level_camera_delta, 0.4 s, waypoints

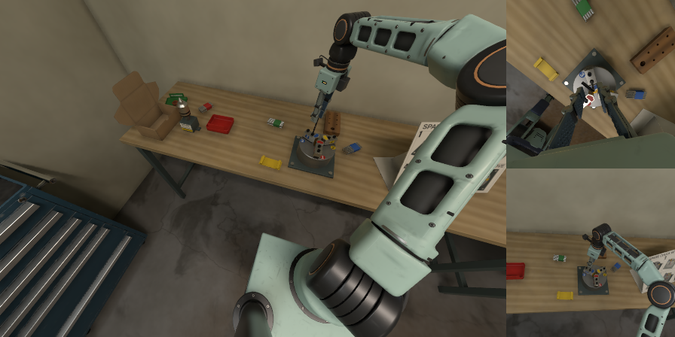R 262 451 554, 0 100 -1, 74 0 68, 30. Base. Camera 1516, 0 84 55, 100 0 0

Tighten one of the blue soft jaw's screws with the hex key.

R500514500501501499470 B500500500
